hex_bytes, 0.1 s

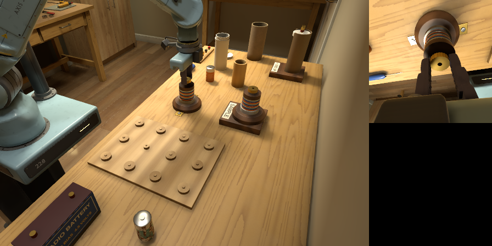R 6 369 691, 1 100 0, -45 1 -89, 26. Camera 473, -1 63 78, 100 2 0

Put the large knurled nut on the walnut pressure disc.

8218098018057F3A51C3D
